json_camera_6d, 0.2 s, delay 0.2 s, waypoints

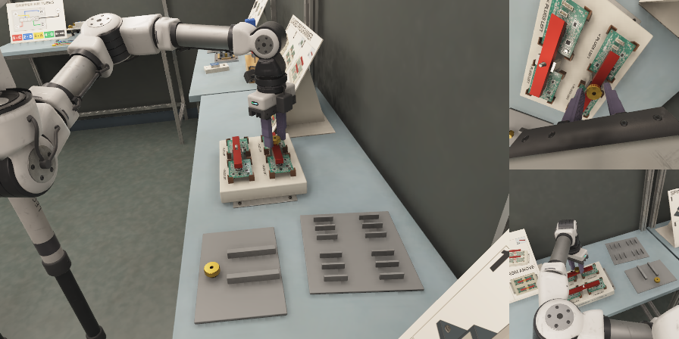R 48 -74 862, 9 85 52, 68 -43 60, 36. Base. Camera 474, -8 -85 -52
{"arm": {"position": [0.048, -0.074, 0.862], "rotation": [-0.732, -0.296, 0.614, 0.676, -0.433, 0.597], "gripper": 0.036}, "base": [0.000, 0.000, 0.000]}

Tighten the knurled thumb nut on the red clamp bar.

{"arm": {"position": [0.049, -0.074, 0.863], "rotation": [-0.777, -0.266, 0.570, 0.623, -0.453, 0.638], "gripper": 0.016}, "base": [-0.001, 0.000, 0.000]}
